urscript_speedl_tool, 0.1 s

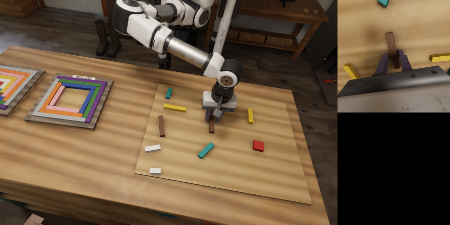R 204 610 452, 1 100 0, -100 1 8, 31. Base. Camera 641, 5 79 61, 100 -6 0

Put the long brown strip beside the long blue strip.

speedl(in_tool([0.000, 0.000, 0.000, 0.00, 0.00, 0.00]), a=5)
rq_move(235)
set_base([0.000, 0.000, 0.00])
